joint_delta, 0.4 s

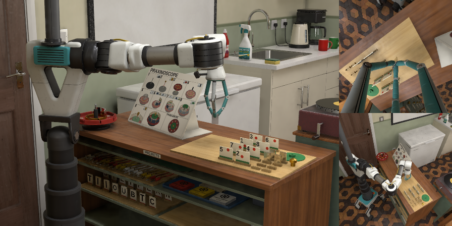R joints 73 108 -71 128 95 -88 21, 313 -554 985, -1 0 -100, 100 0 -1, 0, tips 0 -8 199, 4 4 199, -4 4 199. Torso joints 364. Base. Camera -1827 -902 1543, 94 24 -25, 24 -97 0

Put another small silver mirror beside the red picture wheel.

R490335555564488446595505t500513495i487490494m513490494 B500500500
